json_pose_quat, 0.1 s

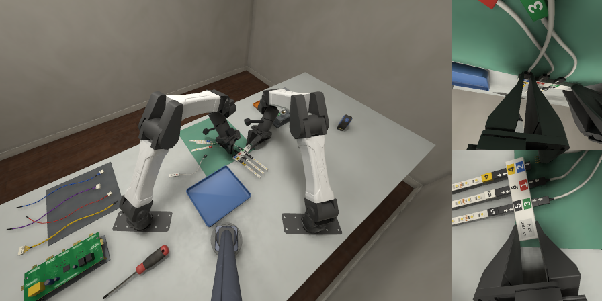R 393 -102 16, -43 37 -82, 72 70 -6, 25. L 361 -8 17, -44 -45 -78, 71 -70 0, 9. Camera -87 1 634, 59 1 -81, 2 -100 0
{"right": {"position": [0.393, -0.102, 0.016], "rotation": [0.283, -0.380, -0.876, -0.090], "gripper": 0.025}, "left": {"position": [0.361, -0.008, 0.017], "rotation": [0.129, 0.871, 0.363, -0.304], "gripper": 0.009}}

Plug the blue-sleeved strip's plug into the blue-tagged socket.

{"right": {"rotation": [0.284, -0.380, -0.876, -0.091], "gripper": 0.015}, "left": {"position": [0.362, -0.009, 0.015], "gripper": 0.000}}
